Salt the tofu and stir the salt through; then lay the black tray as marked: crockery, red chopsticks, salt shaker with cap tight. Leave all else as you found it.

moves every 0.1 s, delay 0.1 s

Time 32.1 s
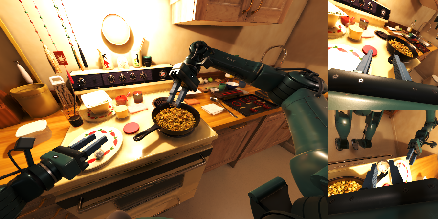C533 R506550333459569441431434470028e588531322 L443574317538516591592482465047e370567214 E480534

R509495497516493493500 L477517492500494513500
R509495497516492493500 L480520493500495511500
R509494498516492493500 L485523494500497507500
R509494499515492493500 L490528496e501502492
R509494498516492492500e499485495 L494531496e504508494
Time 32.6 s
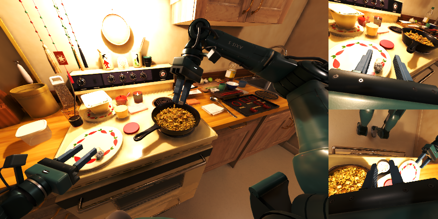C533 R511547332477589460430456443028e587524321 L432585313526522594596500473050e369563206 E480534

R508494498516492492500e500485495 L497531497500499500500e505514495
R508493498516493493500e501487495 L499524497
R509494499515493493500 L500512499
R509494500515492493500
R508493499515492493500
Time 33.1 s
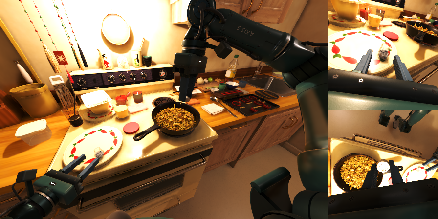C533 R516543331494599486436485424028e587517319 L431596312525522594597500474050e371568203 E480534

R507493499512494495500
R503497499506497497500
R501500500
R500500501500500500500
hold
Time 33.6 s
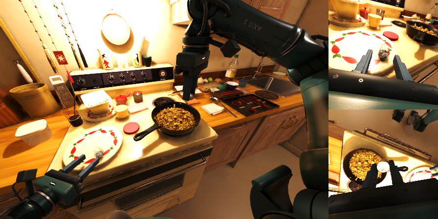C533 R518541331501600500441501419028e587514317 L431596312525522594597500474050e371568203 E480534

R500500500 L502503504
L505508512
L507510517
L506508517
L505505515
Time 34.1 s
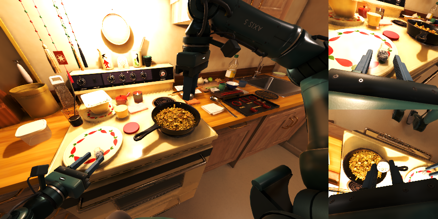C533 R518541331500600500441500419028e587514317 L434599317526522594597500474050e372573207 E480534

L504503514
L503502511
L501501506
hold
hold
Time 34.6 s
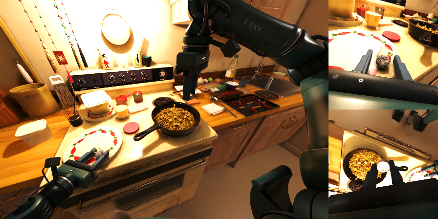C533 R518541331500600500441500419028e587514317 L435600323525522594597500474050e374577213 E480534

L500500499500500500470
hold
L500500500
hold
hold
